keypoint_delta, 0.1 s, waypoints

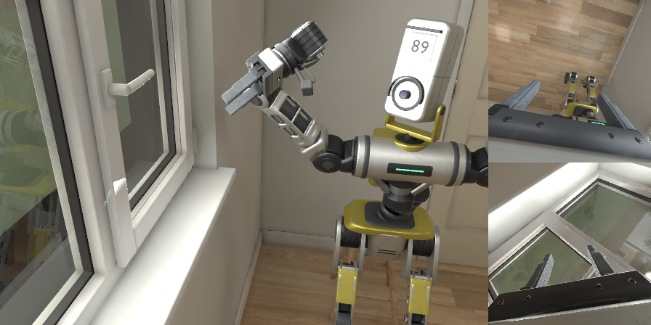R -27 294 848, -77 53 -35, -6 -61 -79, 64. L 625 362 769, 0 100 0, -98 0 19, 110. Camera 1691, 0 45 89, 100 0 0

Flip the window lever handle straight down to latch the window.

R482500498487485498473460525 L500500500
